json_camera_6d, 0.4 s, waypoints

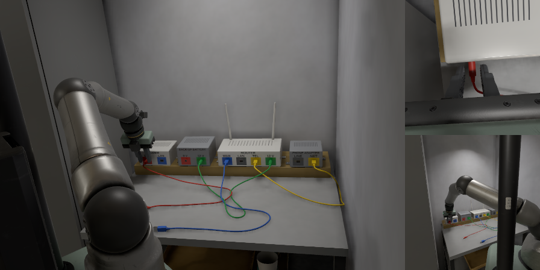R -218 90 1431, 17 76 63, 97 -1 -25, 24. Base. Camera 621, -10 -94 -34
{"arm": {"position": [-0.218, 0.090, 1.431], "rotation": [0.184, -0.651, 0.737, 0.969, -0.007, -0.249], "gripper": 0.024}, "base": [0.000, 0.000, 0.000]}

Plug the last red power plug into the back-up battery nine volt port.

{"arm": {"position": [-0.217, 0.082, 1.385], "rotation": [-0.045, -0.639, 0.768, 0.995, -0.093, -0.019], "gripper": 0.024}, "base": [0.000, 0.001, 0.001]}
